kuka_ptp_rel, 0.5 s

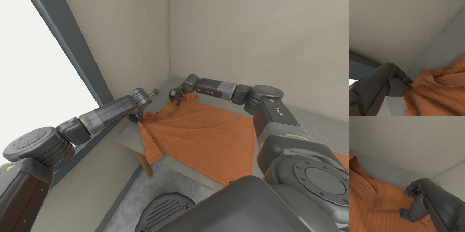R joints 76 50 -84 80 -113 45 -157, 610 -293 56, 1 0 -100, 97 24 1, 42, tips 15 19 124, 21 75 125, 4 75 125, -13 76 122, -27 78 110. L joints 79 0 -88 69 46 -90 95, 553 -48 62, -10 -5 -99, -90 -43 11, 0, tips 14 -40 125, 22 -52 126, 4 -52 126, -12 -48 122, -28 -49 109. Torso joints 287. Base. Head -25 46. Camera 88 -37 575, 59 -29 -75, -42 -91 2

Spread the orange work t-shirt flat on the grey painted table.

R: PTP_REL {A1 -0.40, A2 -0.08, A3 -0.05, A4 -0.53, A5 0.63, A6 -0.66, A7 -1.16}
R: GRIP(42.1)
L: PTP_REL {A1 0.00, A2 -0.02, A3 0.00, A4 -0.05, A5 0.00, A6 0.01, A7 -0.02}
L: GRIP(0.2)
